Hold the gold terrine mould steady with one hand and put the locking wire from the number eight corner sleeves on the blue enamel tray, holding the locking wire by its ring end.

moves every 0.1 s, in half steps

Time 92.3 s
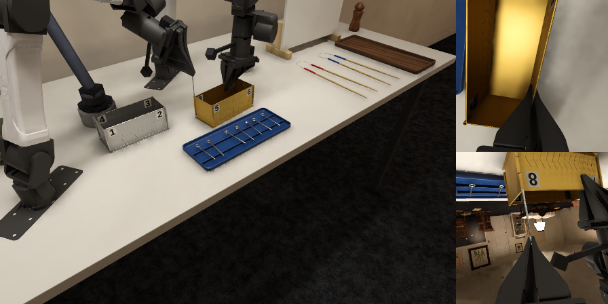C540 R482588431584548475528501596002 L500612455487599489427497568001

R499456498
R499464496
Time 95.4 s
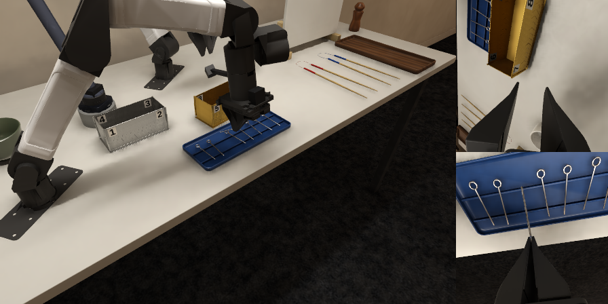C540 R507607394507599489578502563002 L487590468533590472429543556035

R498532501508504511500
R497548500512504516500
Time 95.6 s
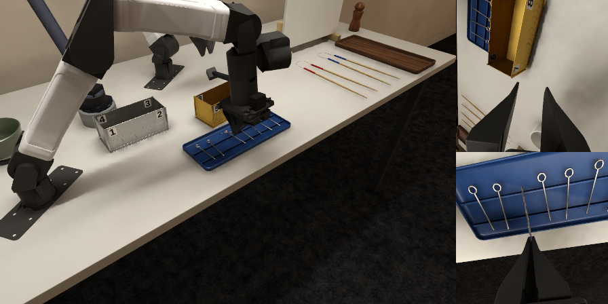C540 R507611395503600492578503562002 L487590468533590472429543556035

R498556497512504516500
R501554494
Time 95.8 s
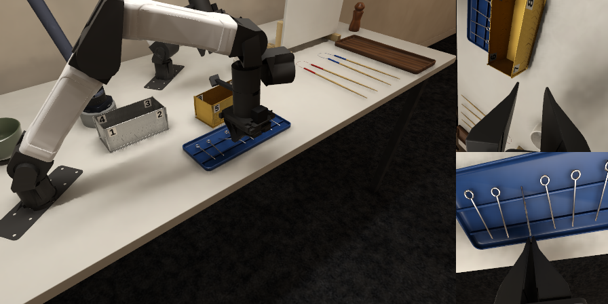C540 R506616394498600496579504561003 L487590468533590472429543556035

R504546492502502503508
R504538492501500502500
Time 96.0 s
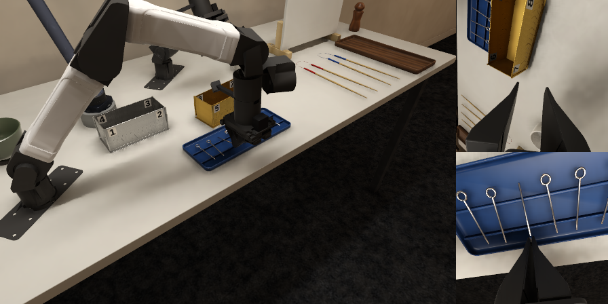C540 R507618394498600497579504561002 L487590468533590472429543556035

R501532494
R499524496
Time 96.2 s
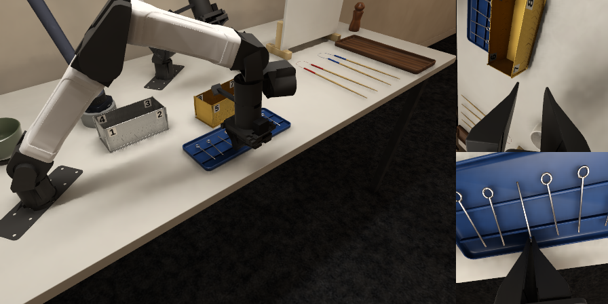C540 R507621394498600498579503561003 L487590468533590472429543556035

hold
R499514496
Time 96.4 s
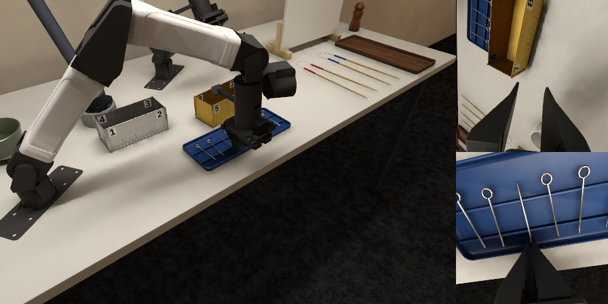C540 R507621394498600498579503561003 L487590468533590472429543556035

hold
R499512496498500501520
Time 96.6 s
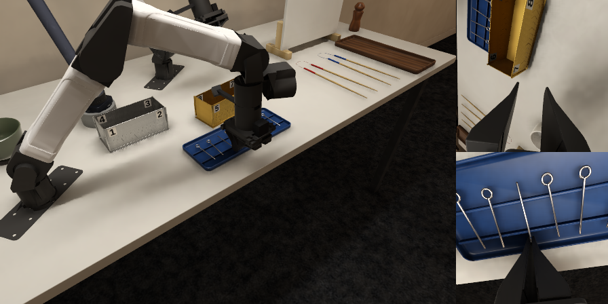C540 R507621394497600498579503561005 L487590468533590472429543556035

R500508497
R502504499500500500500
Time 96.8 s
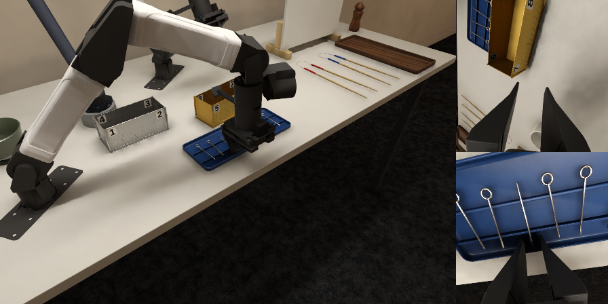C540 R507621394498600498579503561023 L487590468533590472429543556035

hold
R502500499
R503484498499500496500
R506466498501500492500
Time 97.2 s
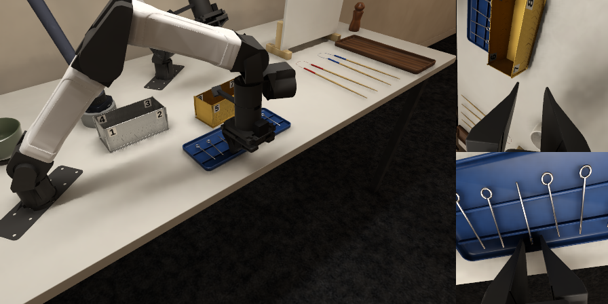C540 R507621394498600498579503561023 L487590468533590472429543556035

R503444498503500488500
R499432498504500485500
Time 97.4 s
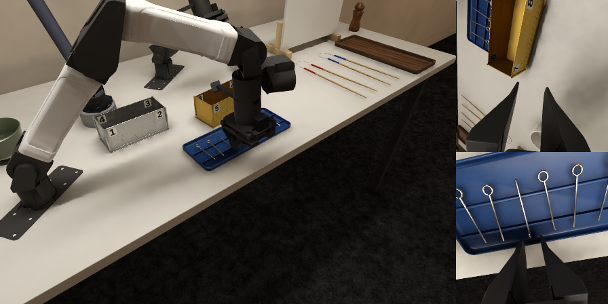C540 R507616394502600499579499561023 L487590468533590472429543556035

R490428493502502486500
R478432491503502490500
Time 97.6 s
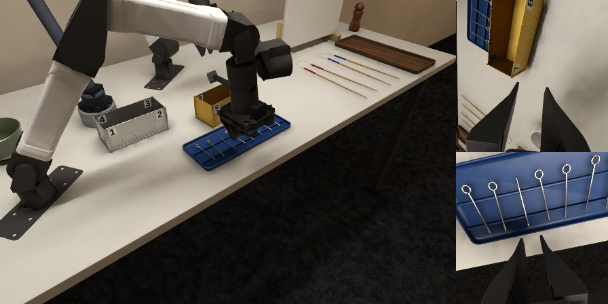C540 R507609394507600500579494561023 L487590468533590472429543556035

R462444483501502494500
R450456483
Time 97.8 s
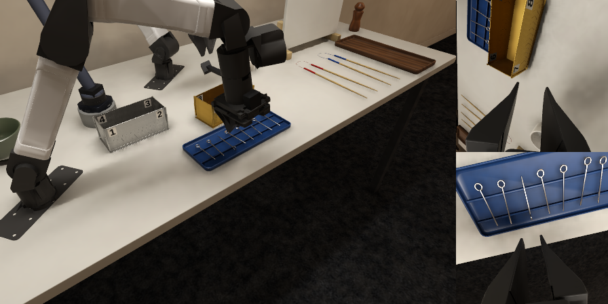C540 R504603392510600500579492560023 L487590468533590472429543556035

R446466481
R451472484500502500500
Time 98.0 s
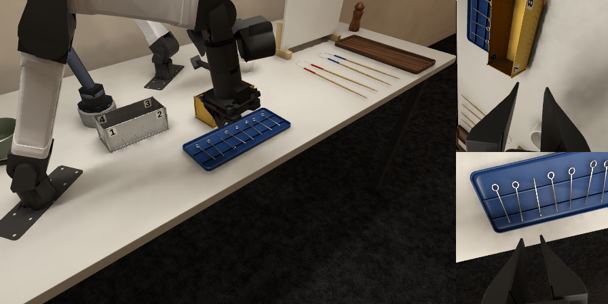C540 R499600391510599500579492560023 L487590468533590472429543556035

R459478486
R470484490
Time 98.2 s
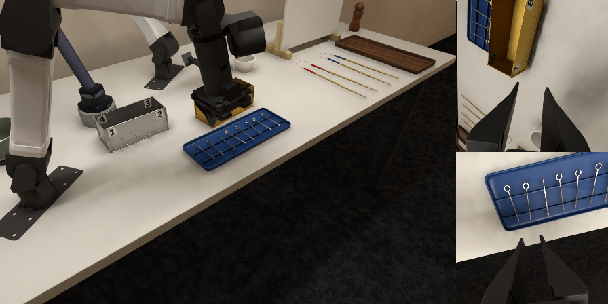C540 R496598390510599500580491560023 L487590468533590472429543556035

R482490493
hold
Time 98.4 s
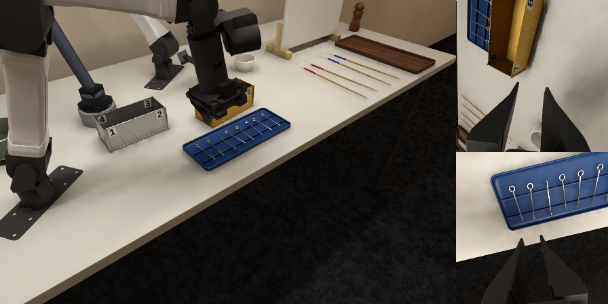C540 R493597389510599500580492560023 L487590468533590472429543556035

R495498496
hold
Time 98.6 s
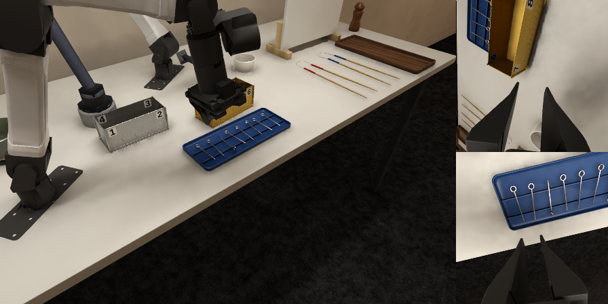C540 R493597389510599500580492560023 L487590468533590472429543556035

hold
hold
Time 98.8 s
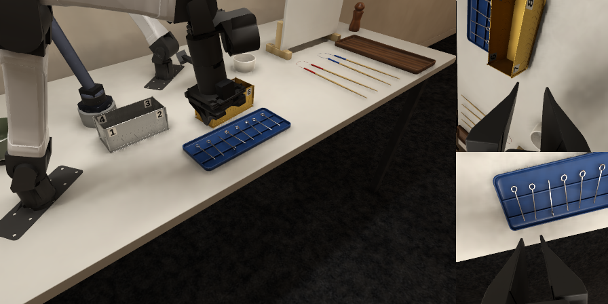C540 R493597389510600500580492560023 L487590468533590472429543556035

hold
hold
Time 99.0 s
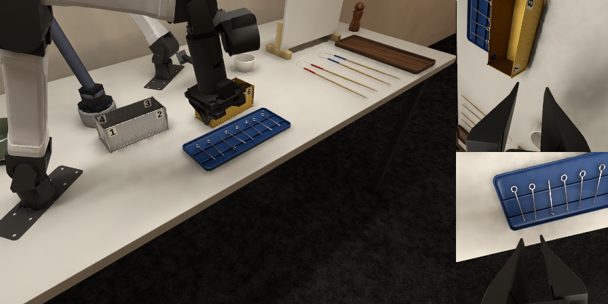C540 R493597389510600500580492560023 L487590468533590472429543556035

hold
hold
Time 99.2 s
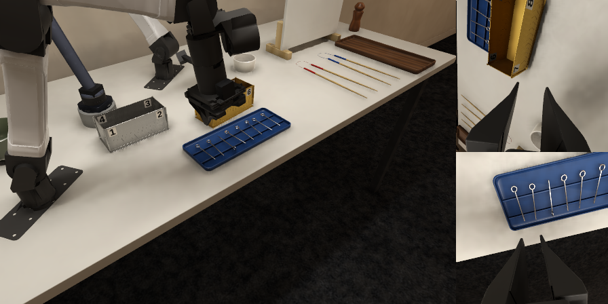C540 R493597389510600500580492560023 L487590468533590472429543556035

hold
hold
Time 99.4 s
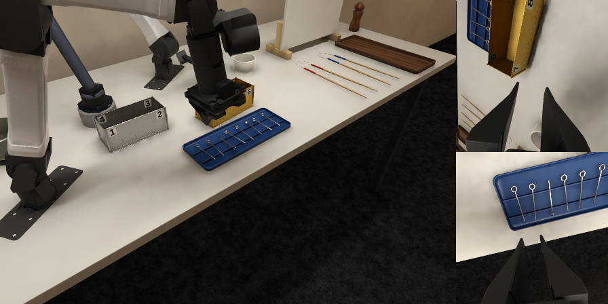C540 R493597389510600500580492560023 L487590468533590472429543556035

done
